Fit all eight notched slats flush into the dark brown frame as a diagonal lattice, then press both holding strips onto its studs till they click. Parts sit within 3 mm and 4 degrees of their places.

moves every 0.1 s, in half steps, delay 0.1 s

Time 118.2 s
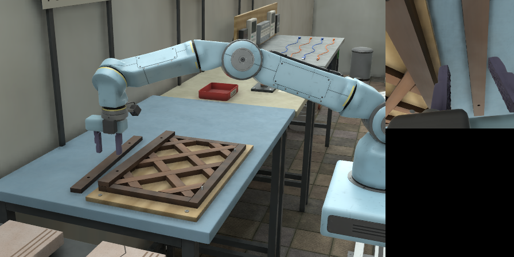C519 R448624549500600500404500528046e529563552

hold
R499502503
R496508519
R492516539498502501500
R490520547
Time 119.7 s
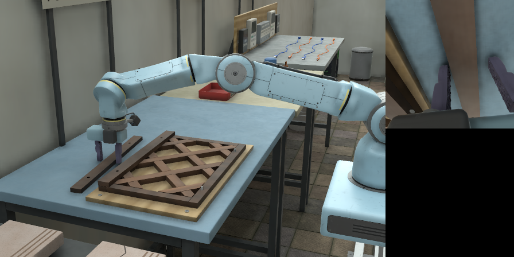C519 R445635562500600499404500529046e526573559

R500500500500500500460
R500500500500500500460
R500500500500500500463
hold
hold
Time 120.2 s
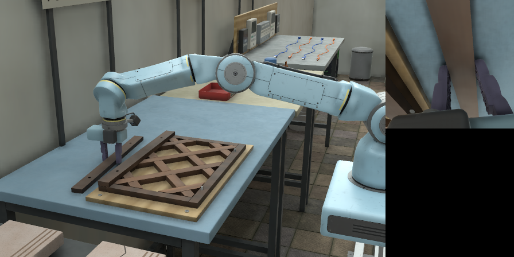C519 R445635562500600499404500529029e526573559

hold
hold
R500470500
R503442498
R519430493
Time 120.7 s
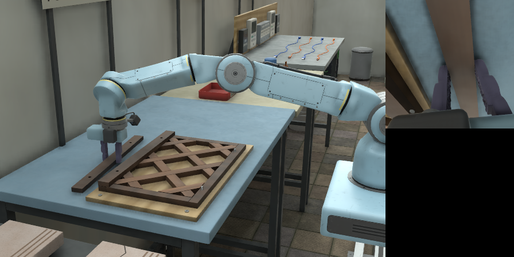C519 R445631562500600499404500529029e527570558

R538438485
R555454482500502500500
R563478476500504500500
R565490475
R574492471500502500500
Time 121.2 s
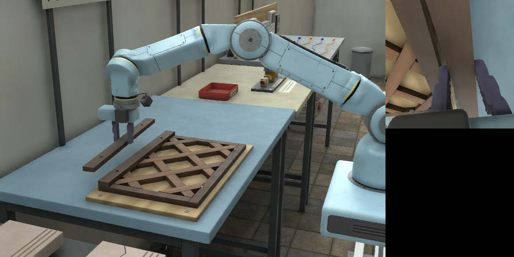C519 R458620557500600500405500531029e538545559

R587496468500504500500
R596500465
R607502460499504498500
R617502456499504498500
R617502456502504499500
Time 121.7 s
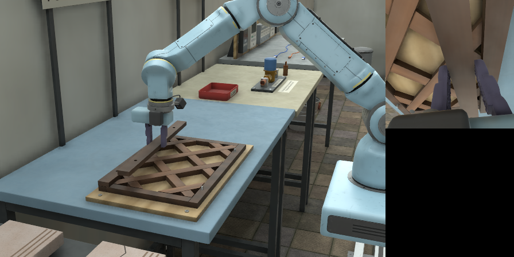C519 R484619547499600499406499534029e555524556

R615502457502504499500
R607504460499504498500
R594506466
R573512472499502498500
R555516479
